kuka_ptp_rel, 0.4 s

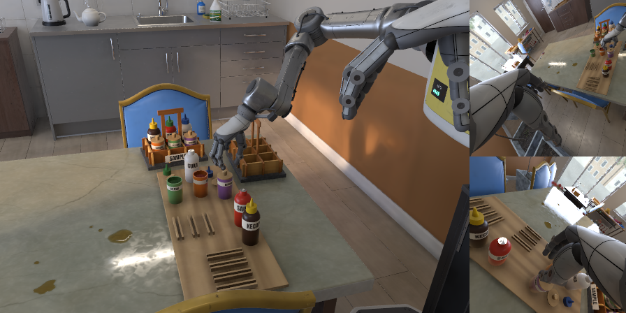R joints 56 68 -91 112 24 -37 73, 612 -259 162, 0 1 -100, 94 35 0, 34, tips 14 26 134, 25 75 136, 7 76 136, -11 44 71. L joints 21 86 27 130 103 -93 25, 454 400 589, 0 0 -100, -91 42 0, 104, tips 9 10 133, 25 -112 135, 7 -113 135, -11 -113 131. Torso joints 836. Base. Camera 694 828 763, -8 -88 -47, -100 8 1

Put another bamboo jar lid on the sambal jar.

R: PTP_REL {A1 -5.76, A2 1.09, A3 2.64, A4 -8.81, A5 -2.87, A6 1.06, A7 7.90}
R: GRIP(34.3)
L: PTP_REL {A1 0.14, A2 0.11, A3 -0.13, A4 -0.11, A5 0.07, A6 0.03, A7 -0.02}
